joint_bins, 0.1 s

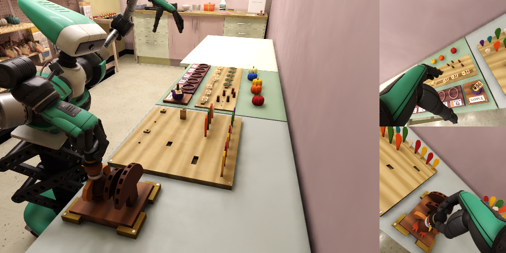R joints 94 126 -44 116 112 -77 6, 373 -491 150, 0 1 -100, 99 -11 0, 21, tips 15 29 124, 25 63 126, 6 66 125, -10 41 57, -21 40 52. L joints 155 47 -82 91 95 -104 45, 520 196 311, 0 0 -100, -100 0 0, 96, tips 15 12 123, 21 -106 124, 4 -106 125, -13 -107 122, -28 -104 102. Torso joints 86. Base. Camera 600 -957 502, 2 86 -52, 100 -1 2

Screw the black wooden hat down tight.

114 133 139 136 114 125 172 17 128 128 128 128 128 128 128 128 128 128 128 128 128 128 128 128 128 128 128 128 128 128 255 128 128 128 128 128 128 128 128 128 128 128 128 128 128 128 128 128 128 128
